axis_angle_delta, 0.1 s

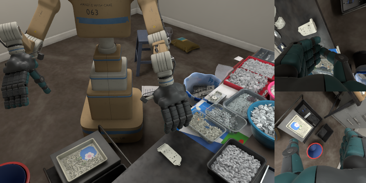R 644 -252 865, 43 22 -87, 89 -26 37, 156, tips 0 -96 181, 43 93 184, 14 93 184, -14 93 184, -43 93 184. L 753 352 791, 35 23 -91, -88 -26 -40, 0, tips 0 10 178, 43 -9 182, 14 -9 182, -14 -9 182, -43 -9 182. Camera 1357 188 1457, -78 1 -63, 1 100 0

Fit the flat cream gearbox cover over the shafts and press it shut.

right position: 0.0 0.0 0.0; thumb: 0.0 0.0 0.0; index: 0.0 0.0 0.0; middle: 0.0 0.0 0.0; ring: 0.0 0.0 0.0; little: 0.0 0.0 0.0
left position: -1.0 1.3 1.4; rotation: -0.68 0.58 0.45 0.1; thumb: 0.0 -0.2 -0.1; index: 0.0 0.1 0.0; middle: 0.0 0.1 0.0; ring: 0.0 0.1 0.0; little: 0.0 0.1 0.0
